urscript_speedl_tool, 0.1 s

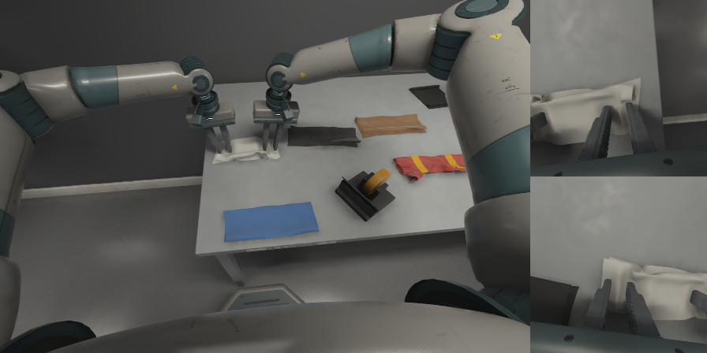R 17 520 500, -10 100 0, -99 -10 -10, 26. L -140 519 486, 10 100 2, -99 10 -9, 25. Base. Head -6 54. Camera 1387, 0 81 58, 100 0 0

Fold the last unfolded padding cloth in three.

speedl(in_tool([0.000, -0.017, -0.001, 0.00, 0.00, 0.00]), a=5) # right
rq_move(198) # right
speedl(in_tool([0.001, 0.015, -0.007, 0.01, -0.03, 0.00]), a=5) # left
rq_move(198) # left
set_base([0.000, 0.000, 0.00])
set_head([0.00, 0.00])
